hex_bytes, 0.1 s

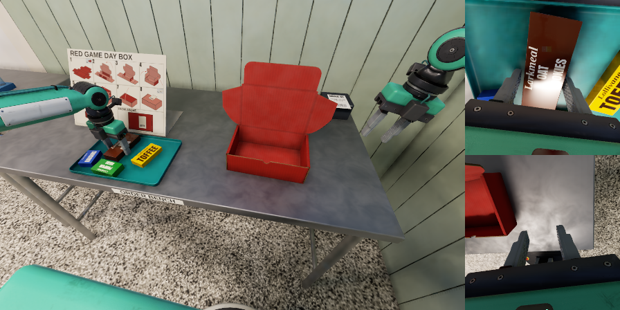R 376 315 401, -20 98 5, 95 21 -23, 43. L -416 480 525, -1 100 -1, 95 0 -31, 64. Base. Head 12 44. Camera 499, 0 70 72, 100 0 0

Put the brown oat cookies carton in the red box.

8008008008008008009B08058098017FB7F8800710800800800800800
